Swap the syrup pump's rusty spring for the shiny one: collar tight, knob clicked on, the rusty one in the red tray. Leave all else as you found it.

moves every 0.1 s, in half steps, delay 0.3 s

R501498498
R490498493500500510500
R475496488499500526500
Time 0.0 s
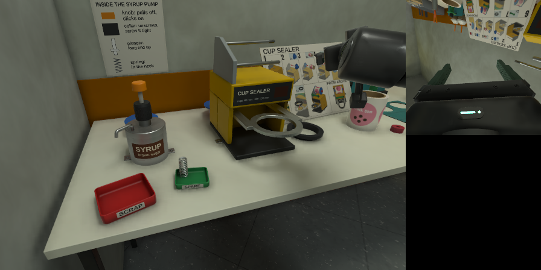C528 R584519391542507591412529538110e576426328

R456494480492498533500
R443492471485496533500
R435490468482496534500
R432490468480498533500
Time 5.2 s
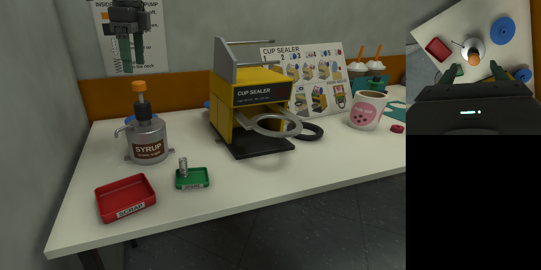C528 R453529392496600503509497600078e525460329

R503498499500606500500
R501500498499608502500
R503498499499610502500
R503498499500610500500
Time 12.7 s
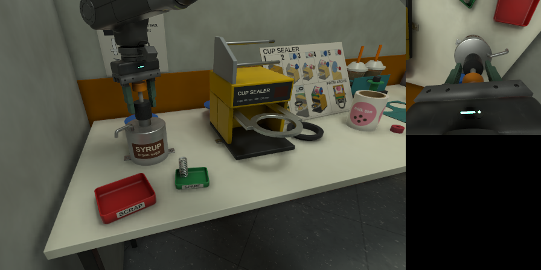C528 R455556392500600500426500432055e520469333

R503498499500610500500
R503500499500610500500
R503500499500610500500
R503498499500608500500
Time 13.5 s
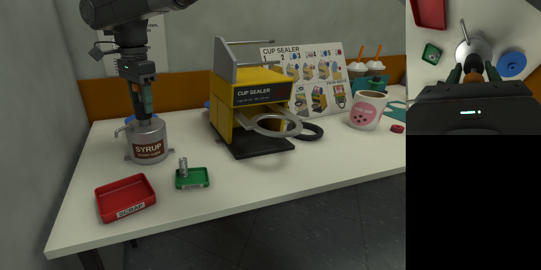C528 R454556392500600500445500584055e520469333

R503498499500608500500
R503498499500610500500
R501498498500610500500
R501500498500608500500
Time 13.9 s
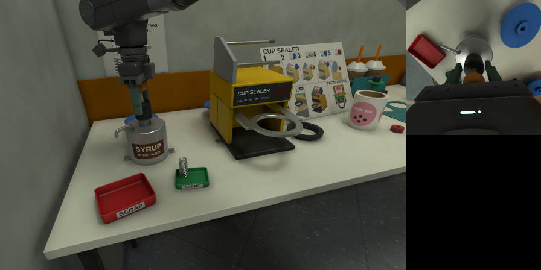C528 R454556392500600500515500599055e520469333

R501500498500608500500
R503498499500610500500
R503498499500610500500
R503498499500608500500
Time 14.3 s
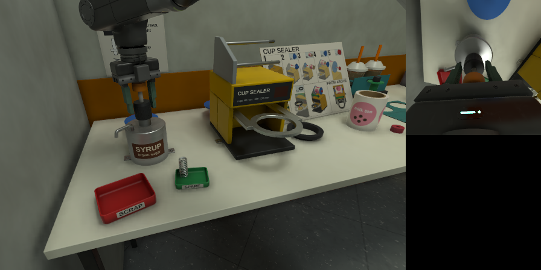C528 R454557392501600500583500555055e520469333

R501498498502608501500
R501498498502610501500
R501498498499610502500
R503500499499608502500
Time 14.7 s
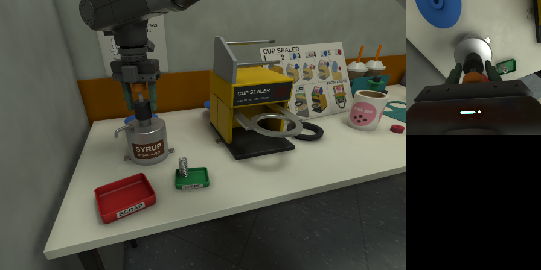C528 R454557392501600500597499476055e520470333

R503500499500608500500
R503498499500608500500
R501498498500610500500
R501498498500602500460
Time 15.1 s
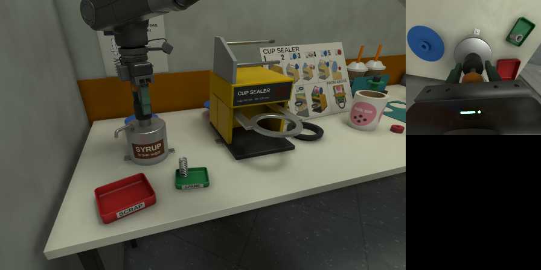C528 R454557392500600500537500407055e520469333

R501500498500564500460
R503500499500524500460
R503498499500506500500
hold
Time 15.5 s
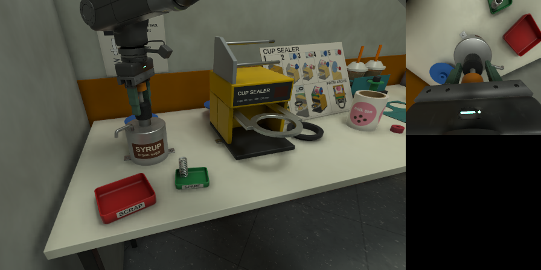C528 R454557392500600500473500404055e520469333

R501498498500500500490
R501498498500500500490
R501498498500500500490
hold
hold
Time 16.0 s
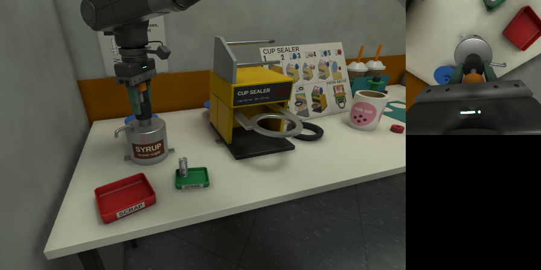C528 R455557392500600500467500406044e520469333

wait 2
R501496498500452500500
R501496498500406500500
R501496496500392500500
R501496496500392500500
R501496496500392500500
R502496497500390500500
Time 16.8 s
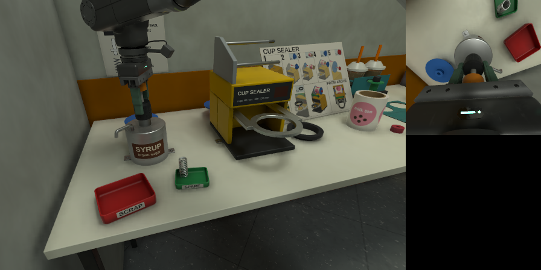C528 R455557392500600500512500401044e520469333

R502496497500390500500
R501496496500390500500
R501496496500390500500
R501496496500392500500
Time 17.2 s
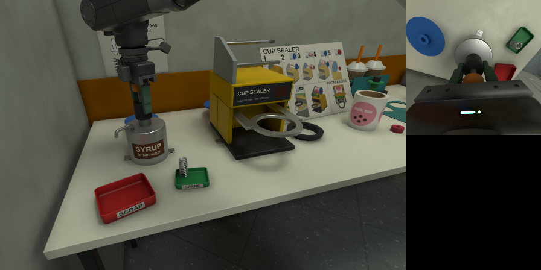C528 R455557392500600500575500434044e520469333

R502496497500392500500
R502496497500390500500
R502496497500390500500
R502496497500390500500
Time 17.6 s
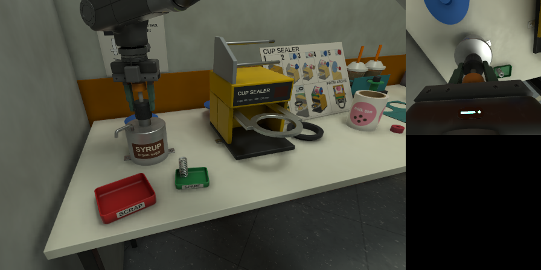C528 R454557392500600500599500511044e520469333

R502496497500390500500
R502496497500392500500
R502496497500392500500
R502496497500390500500
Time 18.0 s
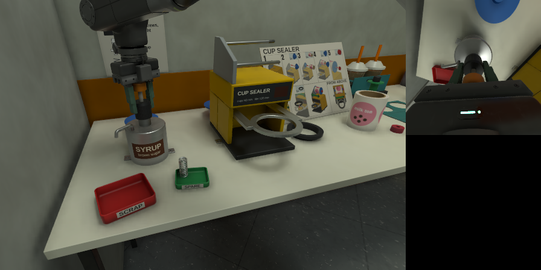C528 R454557392500600500550500587044e520469333

R502496497500390500500
R502496497500390500500
R502496497500390500500
R502496497500392500500
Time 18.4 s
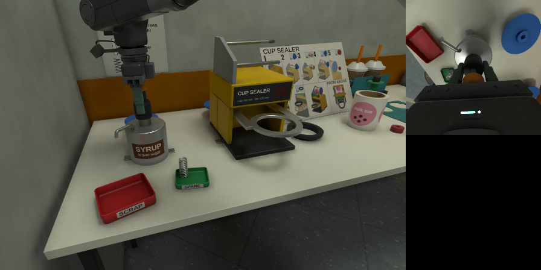C528 R454557392500600500479500598044e520469333

R502496497500392500500
R502496497500390500500
R502496497500390500500
R501496498500392500500
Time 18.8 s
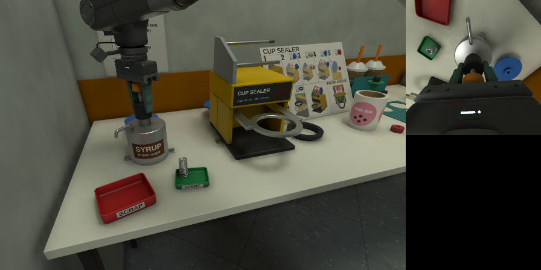C528 R454556392500600500414500550044e520469333

R501496498500392500500
R501496498500398500511
R501496498500434500500
R501496498500482500500
